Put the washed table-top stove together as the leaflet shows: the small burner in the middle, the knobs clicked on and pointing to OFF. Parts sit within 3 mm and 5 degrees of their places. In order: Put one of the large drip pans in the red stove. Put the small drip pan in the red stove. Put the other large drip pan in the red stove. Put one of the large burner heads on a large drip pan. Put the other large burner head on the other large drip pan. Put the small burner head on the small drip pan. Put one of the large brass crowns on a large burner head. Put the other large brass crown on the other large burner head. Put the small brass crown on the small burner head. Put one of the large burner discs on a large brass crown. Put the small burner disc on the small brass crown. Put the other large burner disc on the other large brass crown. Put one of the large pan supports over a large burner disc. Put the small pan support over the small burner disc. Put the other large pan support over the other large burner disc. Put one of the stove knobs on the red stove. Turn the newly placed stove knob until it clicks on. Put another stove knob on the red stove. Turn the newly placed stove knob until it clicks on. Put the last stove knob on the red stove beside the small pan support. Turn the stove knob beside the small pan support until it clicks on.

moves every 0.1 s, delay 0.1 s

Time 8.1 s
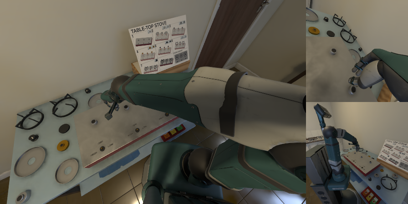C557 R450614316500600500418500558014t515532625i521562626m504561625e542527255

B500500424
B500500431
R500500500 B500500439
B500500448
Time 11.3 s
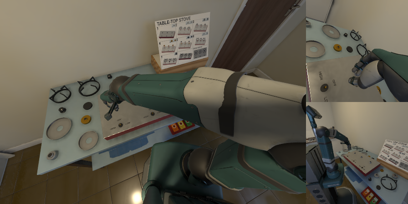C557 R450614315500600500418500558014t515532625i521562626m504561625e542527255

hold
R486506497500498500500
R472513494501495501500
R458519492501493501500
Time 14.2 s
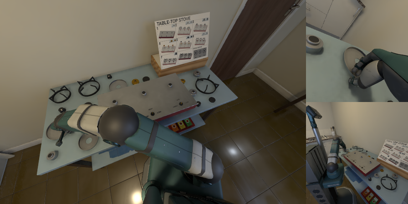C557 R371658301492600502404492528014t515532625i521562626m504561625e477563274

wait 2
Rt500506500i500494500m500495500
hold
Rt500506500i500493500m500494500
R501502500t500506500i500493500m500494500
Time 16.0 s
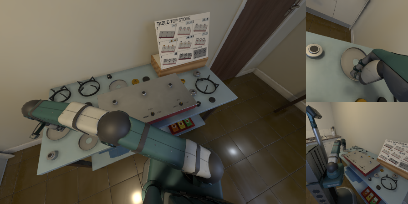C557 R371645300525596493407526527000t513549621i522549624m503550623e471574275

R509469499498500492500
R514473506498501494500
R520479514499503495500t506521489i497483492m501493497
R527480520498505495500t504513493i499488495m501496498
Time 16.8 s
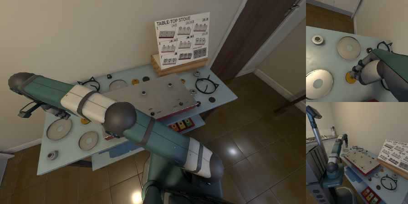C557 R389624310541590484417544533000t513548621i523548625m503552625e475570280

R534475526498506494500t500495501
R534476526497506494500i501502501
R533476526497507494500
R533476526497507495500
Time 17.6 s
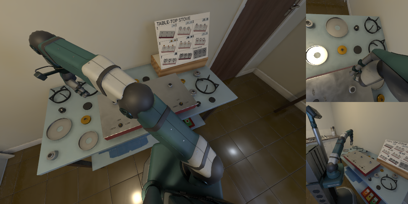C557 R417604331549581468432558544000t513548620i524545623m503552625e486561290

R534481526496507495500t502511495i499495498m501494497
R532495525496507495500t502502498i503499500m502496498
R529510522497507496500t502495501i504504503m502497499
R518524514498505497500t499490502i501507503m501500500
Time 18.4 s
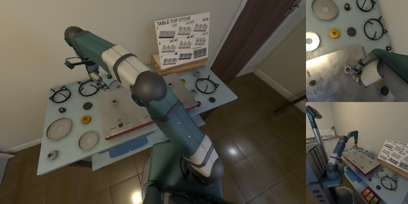C557 R436610342551574457444567548000t512544620i524551625m503553625e495557296

R517513486507500508500t500493502i500501501m500498500
R514511488508500509500
R512510490508500510500t501496502i499499500
R511509491508500510500i498498499m501499500
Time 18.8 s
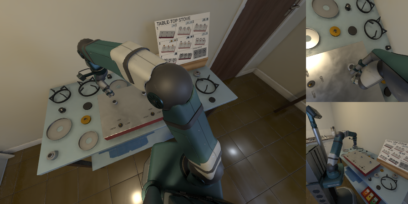C557 R442616337542583464437555554000t512537622i524553627m503551625e506543287

R510509492508500510500t502500501
R509509493508500510500t501501501
R509510493508500510500t502506498i499493498m500497499
R509510494508500509500t503520491i497484493m500492496
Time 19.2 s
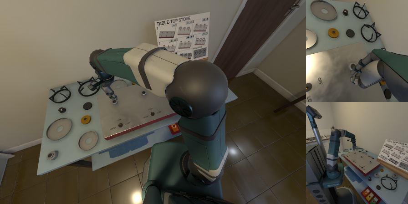C557 R445620334530592475430539560000t514537623i522551626m504551625e516535278

R508511494507500509500t505531483i497477487m501488493
R507509495506500507500t505527486i497481489m501491494
R505507496505500506500t504517492i499488493m501494497
R503503498t504509496i500493497m501497499
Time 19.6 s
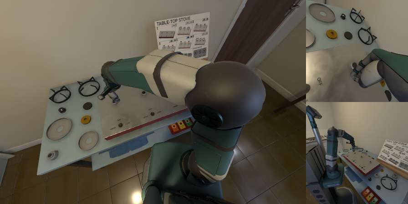C557 R448625332519597484427525563000t512544620i520546624m503547623e523531273

R501501499t503501499i502498499m501500500
Rt502494501i503502501m500502501
Rt500493502i501503502m500502501
R498500499
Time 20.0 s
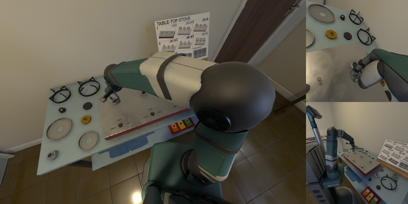C557 R448625332517597485426522564000t513541621i523549625m503549625e524531271

R486504494501497501500t501496502i500503501m500503501
R472508489502494503500t501495501i500508501m500508501
R459511483503492504500t501495501i500515502m500511500
R453513479503490505500i500511500
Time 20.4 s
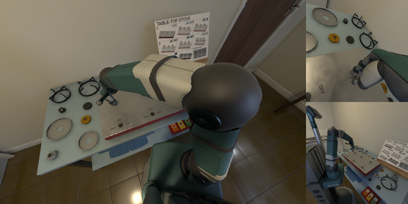C557 R441627329515598488422520560005t514534623i522553626m503555626e521532272

R449513477503490505500i499508499
R449514477503491506500m501502500
R448514477503491506500t501500501
R448514477503491506500t501501501i499500500
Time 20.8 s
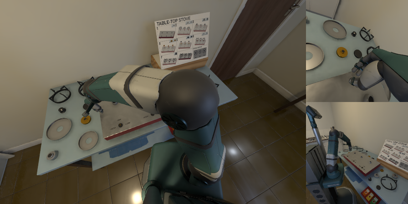C557 R420633321510599494414512549015t514531624i522562626m504562625e511536274

R448514477503492506500
R449514476503493507500
R449514476502493507500
R449514477502493506500
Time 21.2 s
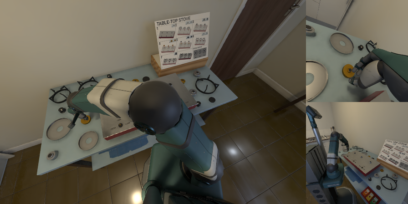C557 R399639312503600499408503539014t515532624i521561626m504562625e498543274

R449514478502493506500
R451514478502494506500
R458515481502495506500
R466518484501496505500
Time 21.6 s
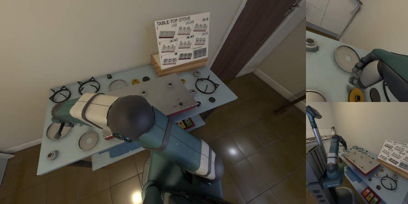C557 R378645304496600502405496531014t515532624i521561626m504562625e486553274

R479520490
R491520495500499502500
R498513498
hold
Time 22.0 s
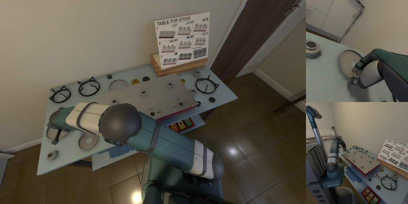C557 R371653301493600502404492528014t515532624i521561626m504562625e479561273

hold
hold
R502506500
R503512499
R502514499
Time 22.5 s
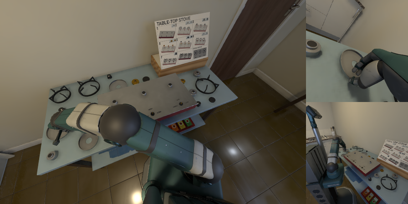C557 R371654301492600502404492528014t515532624i521561626m504562625e478562273

R501511499
R500506500
hold
R500502500500500500500i501500500
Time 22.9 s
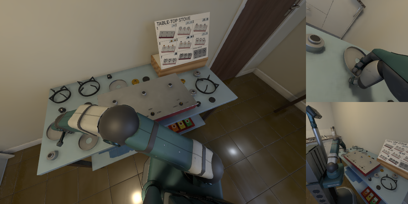C557 R371658300492600502404491528014t515532624i521561626m504562625e477563273

hold
Rt500505500i500494500m500495500
hold
R501502500t500505500i500493500m500495500
Rt500505500i500492499m500495500
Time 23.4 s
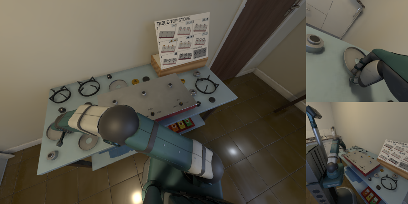C557 R371658300491600503404491528006t515536625i521558626m504558625e477563273

Rt500505500m500495500
Rt500505500m500495500
Rt501509496i499492497m500497498
Rt503523489i498483492m500493496
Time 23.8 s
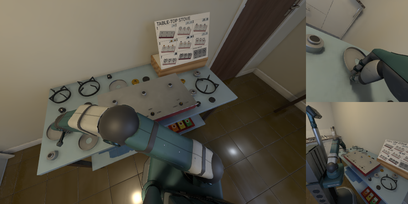C557 R371658300491600503404491528000t515540625i521553626m504554626e477563273

Rt505534480i498475487m501489493
Rt505535480i497475486
Ri497475486m500488493
Rt505533482i497475487m499489494
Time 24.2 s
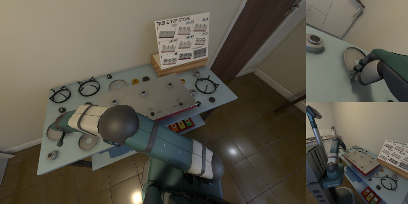C557 R371658300491600502404491528000t515542624i521551626m505553625e477563273

Rt505531483i497477488m501490495
R502502500t504531484i497478489
Rt504530485i497479489m502491495
Rt504529485
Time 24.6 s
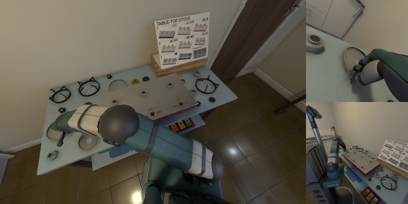C557 R371658300491600502404491528000t515542624i522551626m505553625e477563273

R500498500499500497500
R500495499499500494500t503528486i497480490
R499491499498500493500
R499489499498500493500m501492496
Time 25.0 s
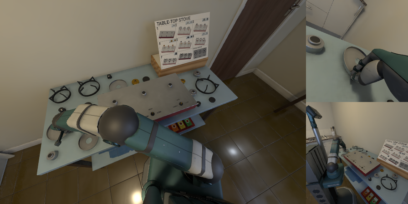C557 R371657300496600501404496528000t515541624i522551626m504553625e477563273

R498488500498500492500
R498487501498499490500
R498484501497499487500
R498481501496500485500
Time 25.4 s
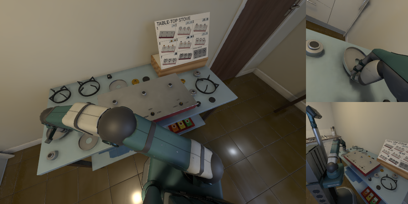C557 R371652300509600498404509527000t515541624i521551626m505553625e475566274

R499478500495500484500
R502475499495500484500
R506471498497500488500
R508470498498500493500
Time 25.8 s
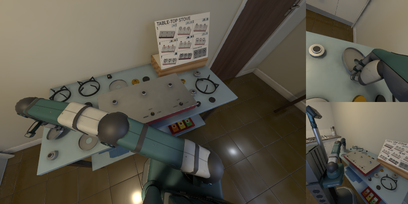C557 R372642300530595491409532526000t515542624i521551626m505553625e470577275

R506479499499500497500
R503491499t504526487m499490495
hold
R500499500500500500500
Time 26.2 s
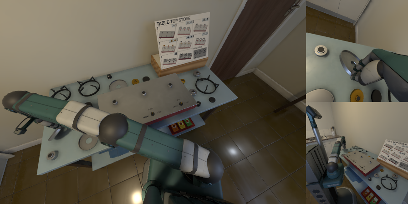C557 R374636299534593490410536526000t515542624i521551626m504554626e469579276

hold
hold
R509492507499502498500
R519485514499503497500
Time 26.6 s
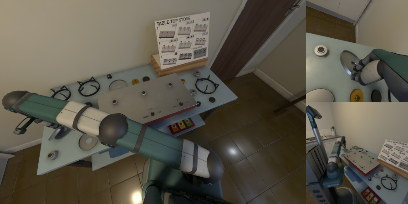C557 R374635299535593490410536526000t514542623i521551626m503554625e469579276

R527479521499505496500
R531477524498505495500
R532475526498506494500
R533475526498506494500
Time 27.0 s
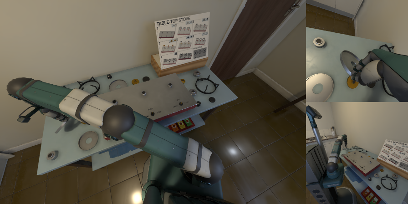C557 R386627308540591485415542531000t514542623i521552626m503554626e474571279

R533475526498506495500
R533475526498506495500
R533475526497507494500m502489494
R534475526497507494500
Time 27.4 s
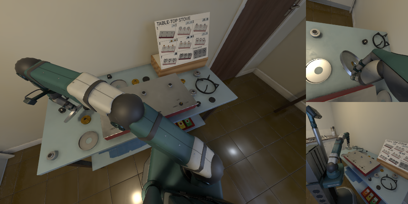C557 R399617318545587479421549537000t514542623i521552626m503554626e480564283

R533476526497507494500
R533475526497507495500
R533476527497507495500
R534476526497507495500
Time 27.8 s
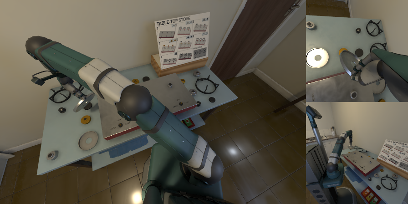C557 R413607328548582470430557543000t515542623i521551626m505554626e485561288

R533476526496507495500
R533480526496507495500
R532495525496507495500
R529510522496507496500
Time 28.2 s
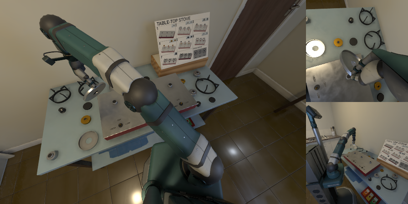C557 R427598339550577462438563547000t515542623i521552626m505554625e489561295

R519523514498505497500
R509529505499502499500
R510528494
R515523488502500502500
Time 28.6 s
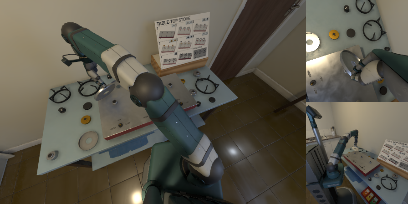C557 R434608343551574456444567548000t515542623i521552626m505554625e494559297

R518516485505500506500
R517512486507500509500
R514510488508500510500
R513510490508500510500
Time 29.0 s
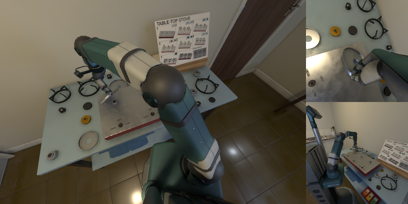C557 R441615338544581462438558553000t515542624i521551626m505554625e503546289

R511509492508500509500
R510509492508500509500
R509509493508500510500
R509510493508500510500
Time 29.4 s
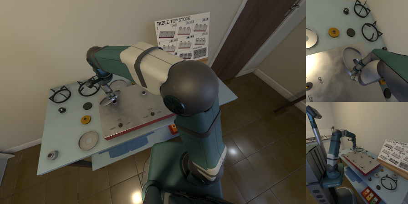C557 R445619334533590472432543559000t515542624i521551626m505554625e513537280

R508510493508500509500
R508510494507500509500t505526488m500489494
R507509495506500507500
R505507496504500506500
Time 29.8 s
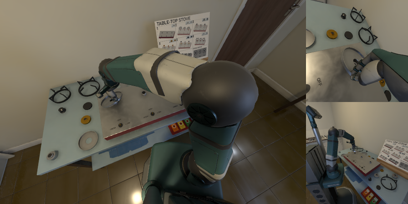C557 R447624332521596482427527563000t515542624i521551626m504554625e521532274

R503504498502500503500
R501501499
hold
hold
R501503500501500501500
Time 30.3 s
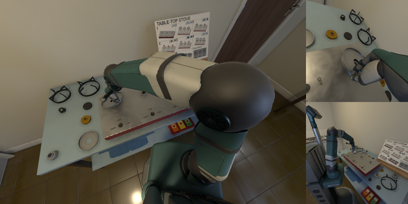C557 R448625331517597485426523564000t515541624i521551626m503553625e524531271

R502507500502501503500
R503508500503501504500
R503506499503500504500
R502505498503500503500
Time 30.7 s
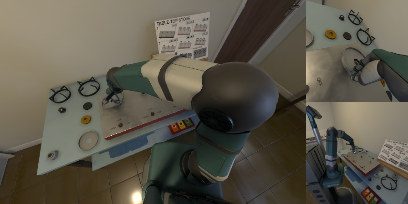C557 R449628332514598488426519565000t515541624i521551626m503553625e525530271

R502505498503500503500
R504505497503500504500
R506505496503500504500
R506504496503500503500
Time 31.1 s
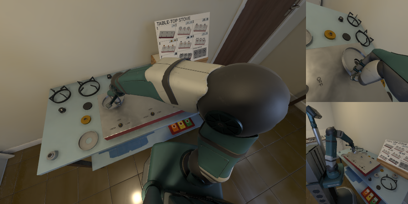C557 R450630331509599492425512565000t515541624i521551626m503553625e527530269

R504504498503500503500
R502505498503500504500
R501506498503500504500
R501505499503500504500
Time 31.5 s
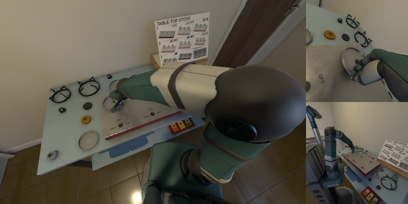C557 R451632330504600496425505566000t515541624i521551626m503553625e529529267

R502506499503500503500
R502508499503500503500
R501509499503500504500
R501510499503500504500
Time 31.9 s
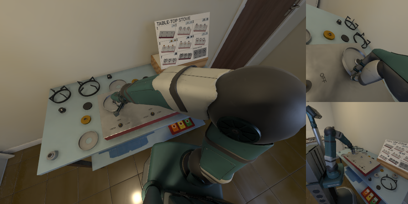C557 R451635330499600501425499566000t515541624i521551625m503553625e529529267

R501509499503500503500
hold
R501502500
hold
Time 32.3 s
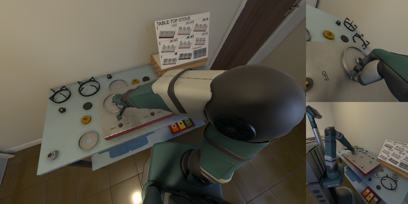C557 R451638329495600505425493565000t515541624i521551625m503553625e528529268

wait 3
Rt502514495i499490496m501495498
Rt499500500i500499500m500499500
Rt500498500i500502500m500502500
Rt500496500i500504500m500504500
Rt501493500i500513501m500508500
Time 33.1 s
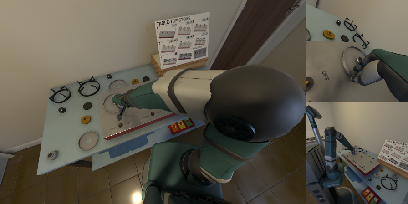C557 R452638329495600504425493565000t514538625i521553626m503554625e528529268

Rt501493500i500510500
Rt500496500i500505499m500504500
Rt500499500
R499494499
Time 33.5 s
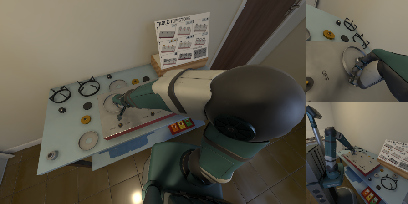C557 R452638329495600504425493565015t515532624i521562625m504561625e528529268

R497483497500499500500
R490479487500496500500
R480485472500492501500
R471493460500488501500
